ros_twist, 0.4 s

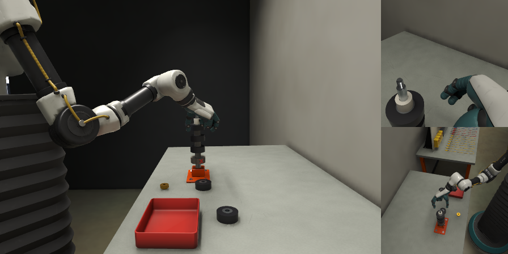R 547 -298 209, 31 39 -86, 78 -62 0, 73, tips 15 3 125, 24 91 126, 6 91 126, -10 40 66, -21 39 59. Base. Camera -146 -886 344, 73 67 -14, 67 -74 -3

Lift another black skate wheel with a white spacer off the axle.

twist: {linear: {x: 0.073, y: 0.093, z: 0.002}, angular: {x: 0.00, y: 0.00, z: 0.00}}
gripper: {position: 0.073}
thumb: {thumb_x: 0.000, thumb_y: 0.000, thumb_z: 0.000}
index: {index_x: 0.000, index_y: 0.000, index_z: 0.000}
middle: {middle_x: 0.000, middle_y: 0.000, middle_z: 0.000}
ring: {ring_x: 0.000, ring_y: 0.000, ring_z: 0.000}
little: {little_x: 0.000, little_y: 0.000, little_z: 0.000}
cmd_vel: {linear: {x: 0.000, y: 0.000}, angular: {z: 0.000}}
